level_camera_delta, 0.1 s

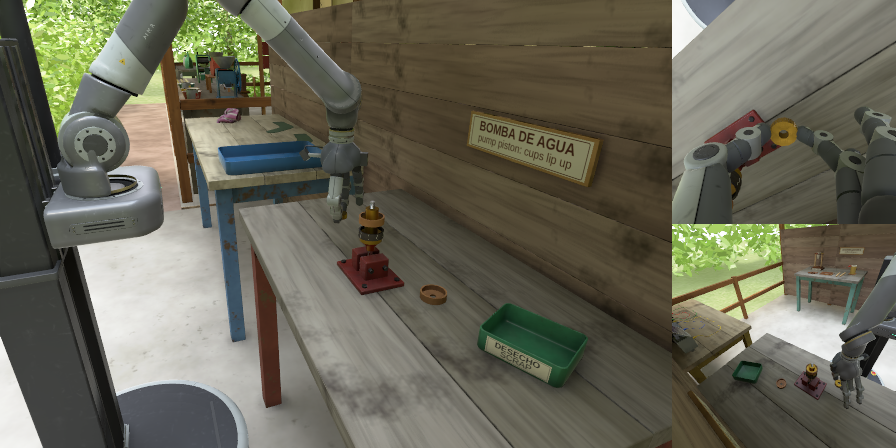R 15 391 987, 0 100 -1, 26 1 97, 29, tips 0 -28 176, 30 94 176, 0 25 178, -30 95 176. Camera 1334, 0 40 92, 100 -1 0

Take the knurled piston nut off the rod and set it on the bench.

R490547514500537500485t500507498i500500500m500488497r500500500
